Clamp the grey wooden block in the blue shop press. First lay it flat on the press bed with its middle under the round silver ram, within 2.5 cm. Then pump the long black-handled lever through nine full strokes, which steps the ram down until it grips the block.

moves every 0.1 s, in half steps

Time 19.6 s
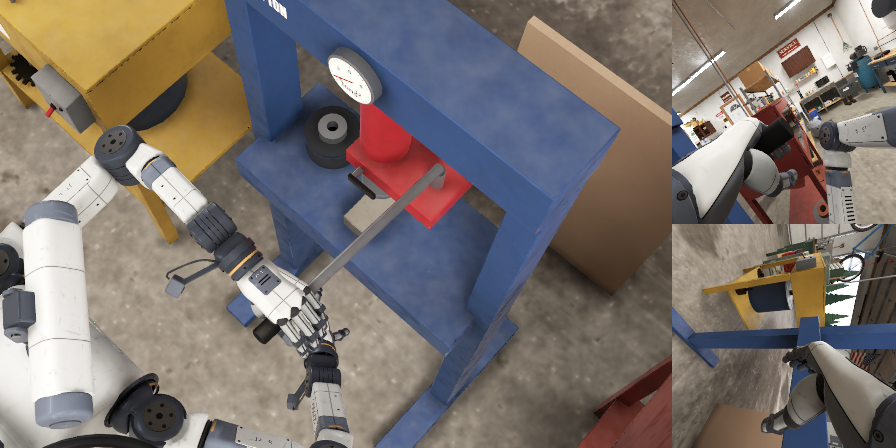C568 R489931376544573552431490572089t515495624i521598626m504598626r487599622l473596607e491849288 L481823336536578449436561548026t515473624i521433626m504433625r488432622l472430610e407827417

L508410507478500520500
L506432506482500515500
L502488501495500502500
L496550494510500491500e491516514
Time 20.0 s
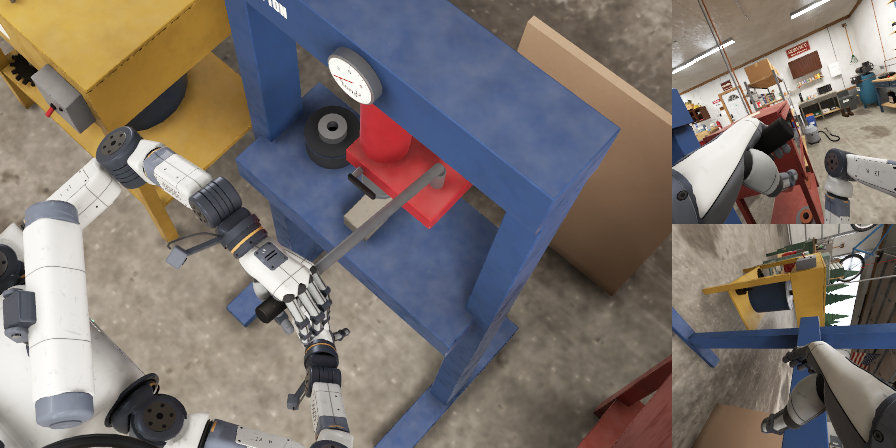C568 R489931376544573552431490572089t515495624i521598626m504598626r487599622l473596607e491849288 L482810337529576441431559542026t515473624i521433626m504433625r488432622l472430610e409823414

L493590491519500483500e481530525
L496608494522500478500
L500616500525500477500
L505620504525500477500
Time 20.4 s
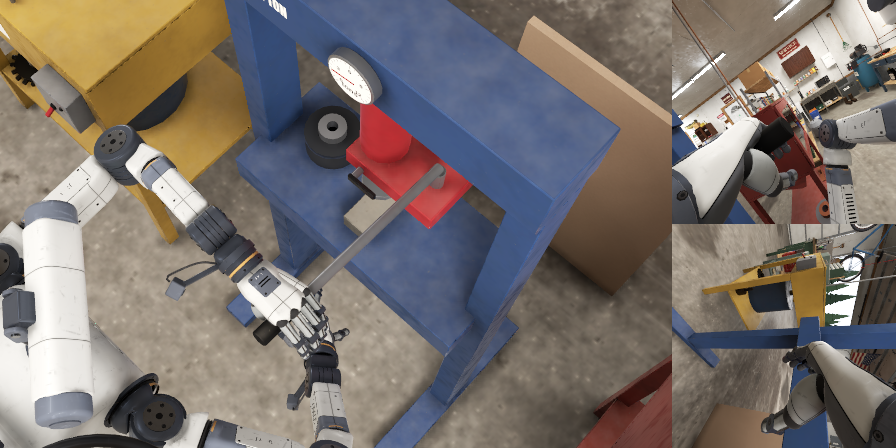C568 R489931375544573552431490572089t515495624i521598626m504598626r487599622l473596607e491849288 L481831336541579454440561552026t515473624i521433626m504433625r488432622l472430610e406830418

L511620510523500476500
L514618515522500478500
L517604519521500482500
L516578516515500486500
